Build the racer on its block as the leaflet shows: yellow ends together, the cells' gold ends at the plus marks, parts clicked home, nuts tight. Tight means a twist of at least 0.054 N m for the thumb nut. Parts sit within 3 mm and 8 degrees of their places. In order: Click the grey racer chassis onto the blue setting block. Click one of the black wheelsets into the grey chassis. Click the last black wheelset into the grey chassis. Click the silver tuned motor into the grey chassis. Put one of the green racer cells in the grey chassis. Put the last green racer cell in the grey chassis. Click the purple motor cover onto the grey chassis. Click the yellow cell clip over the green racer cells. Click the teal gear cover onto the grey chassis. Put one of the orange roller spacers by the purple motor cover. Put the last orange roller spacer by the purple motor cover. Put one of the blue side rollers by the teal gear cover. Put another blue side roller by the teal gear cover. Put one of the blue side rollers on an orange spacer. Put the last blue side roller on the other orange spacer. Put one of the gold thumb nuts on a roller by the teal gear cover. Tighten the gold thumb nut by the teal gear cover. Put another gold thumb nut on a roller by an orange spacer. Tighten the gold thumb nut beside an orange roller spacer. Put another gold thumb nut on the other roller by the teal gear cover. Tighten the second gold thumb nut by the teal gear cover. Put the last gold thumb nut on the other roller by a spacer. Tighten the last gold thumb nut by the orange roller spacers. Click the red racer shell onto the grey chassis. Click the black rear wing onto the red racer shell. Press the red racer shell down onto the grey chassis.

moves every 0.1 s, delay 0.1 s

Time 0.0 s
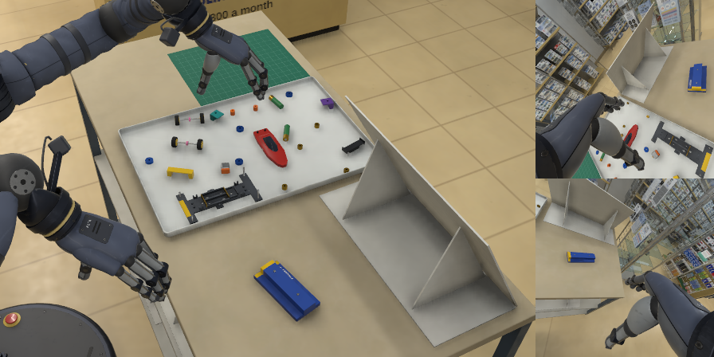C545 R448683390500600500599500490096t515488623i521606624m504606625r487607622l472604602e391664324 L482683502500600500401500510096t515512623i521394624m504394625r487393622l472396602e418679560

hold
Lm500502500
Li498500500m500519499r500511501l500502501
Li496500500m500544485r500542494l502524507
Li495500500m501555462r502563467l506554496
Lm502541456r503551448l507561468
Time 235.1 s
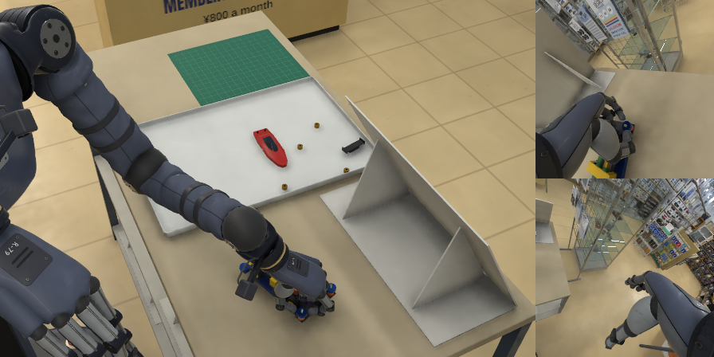C545 R453633337500600500590500457096t515488623i521606624m504606625r487607622l472604602e377615294 L516740413500600500401500514011t518472607i518435608m507456567r490458559l478459554e441712475

Lm500500506r500500503l500502503
Lm500500505
Lr500500502l500500502
Lr500500502l501500502
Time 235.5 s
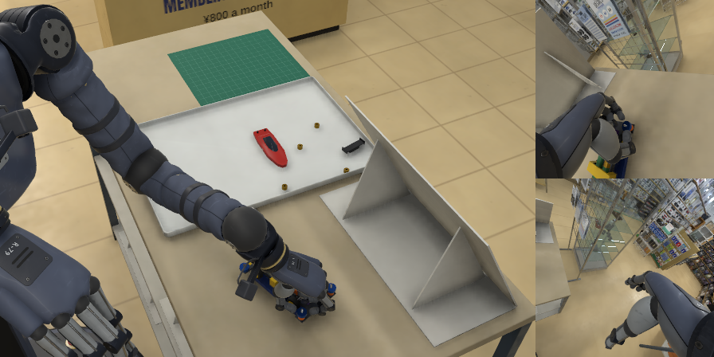C545 R453633337500600500590500457096t515488623i521606624m504606625r487607622l472604602e377615294 L516740413500600500401500514011t518472607i518435608m507457574r490458563l478461557e441712475

hold
L500498500r500501501l501500502
L500490502r500501501l500500501
L499482508500499500500i500499500
L498483525500497500500r500501501l500499501
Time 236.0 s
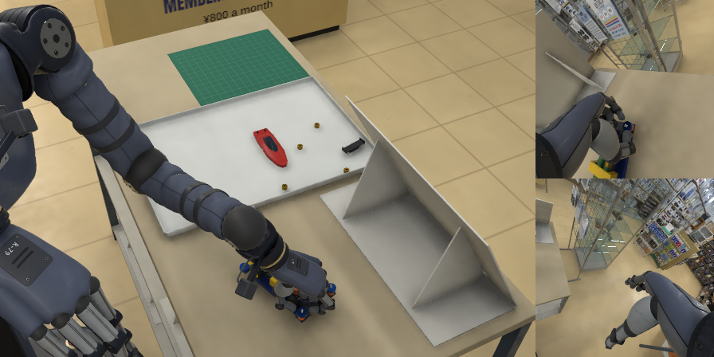C545 R453633337500600500590500457096t515488623i521606624m504606625r487607622l472604602e377615294 L516737413500600500401500514011t518472607i518435608m507457574r490459565l479462559e441711476

L497488542500496500500
L496493553500495500500r500501501
L496496556500495500500
L496498556500494500500
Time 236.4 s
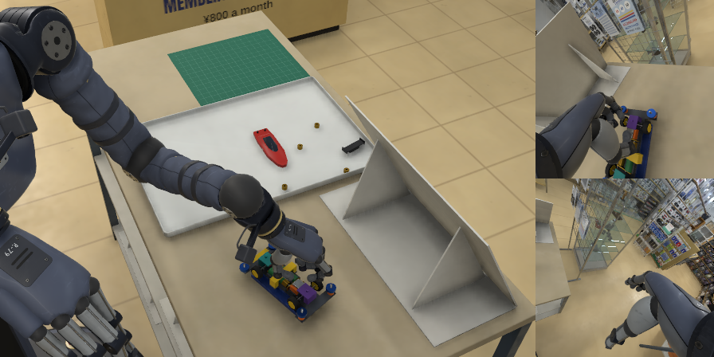C545 R453633337500600500591500457096t515488623i521606624m504606625r487607622l472604602e377615294 L515732432500600500400500507012t518472607i518434608m507456574r490460566l479461560e436712490

L497500555500494500500e484494539
L496503555500494501500
L496505556501495501500
L496506556501495500500
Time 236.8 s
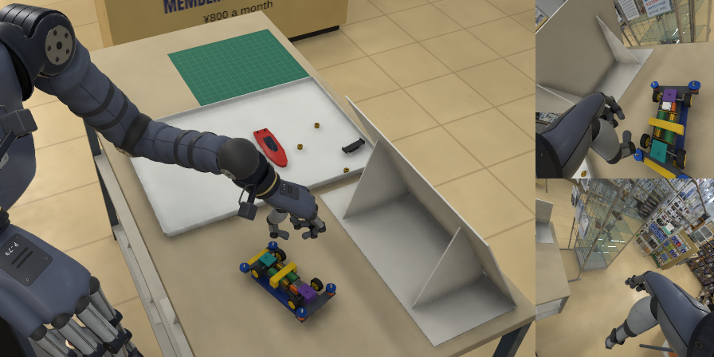C545 R453633337500600500591500457096t515488623i521606624m504606625r487607622l472604602e377615294 L514733453500600499400500500012t518472607i518434608m507456574r490460566l479461560e430710503

L496507556500494500500
L496509555500494500500
L496510554500494500500
L496511553500495500500
